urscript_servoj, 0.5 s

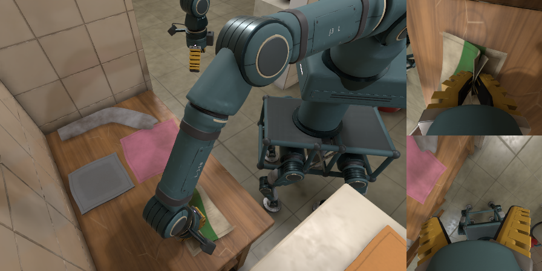R joints -23 57 -4 101 -29 33 46, 518 20 757, 0 0 -100, 0 -100 0, 87. L joints 32 71 -32 64 24 55 80, 449 540 592, -17 -25 -95, 64 70 -30, 1. Torso joints 19. Camera 367 764 1231, 12 -64 -76, -99 -16 -3
servoj([-0.4070, 0.9892, -0.0753, 1.7641, -0.4997, 0.5747, 0.8085]) # right
rq_move(1) # right
servoj([0.5621, 1.2417, -0.5544, 1.1089, 0.4186, 0.9552, 1.3974]) # left
rq_move(251) # left
set_torso([0.019])

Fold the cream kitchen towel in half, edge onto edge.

servoj([0.6528, 1.2572, -0.4860, 1.0370, 0.5168, 1.0115, 1.4362]) # left
